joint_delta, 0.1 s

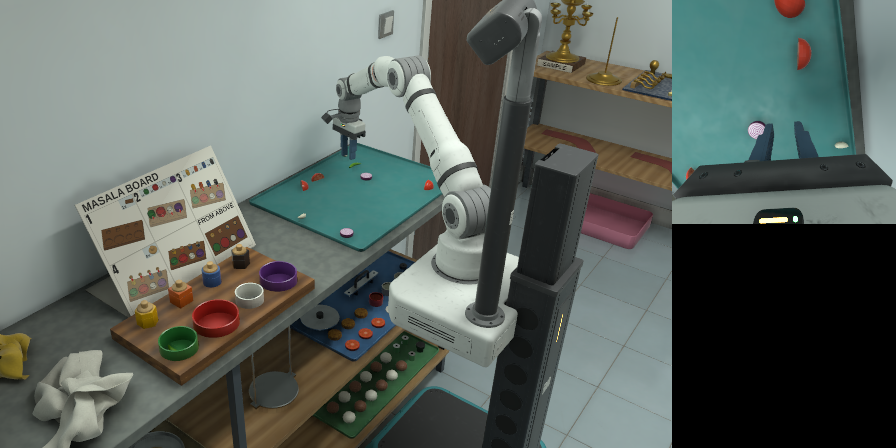R joints 27 49 70 0 61 -105, 655 -298 81, 0 1 -100, 98 -21 0, 29. Torso joints 494. Base. Camera -558 1334 1043, 52 -68 -52, -79 -61 1

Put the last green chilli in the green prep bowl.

R528570386497539453500 B500500500
